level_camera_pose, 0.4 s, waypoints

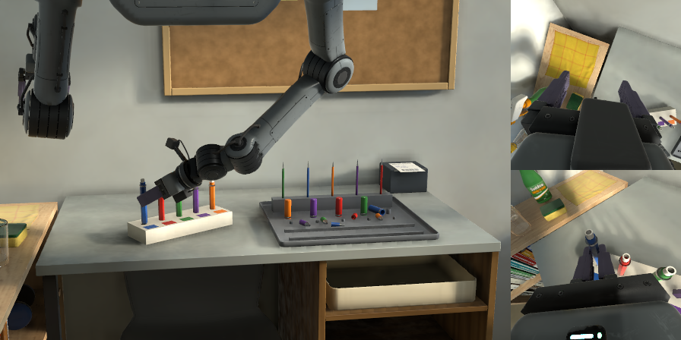R -270 477 1730, -80 51 32, 37 0 93, 14. L -547 253 1868, -24 90 37, 94 12 30, 94. Base. Camera 579, 0 23 97, 100 0 0
R432619683420551532537500593014 L363563717476590537594512530094 B500500500

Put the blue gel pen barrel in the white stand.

R432621683421552532538500593009 L363563717476590537594513530094
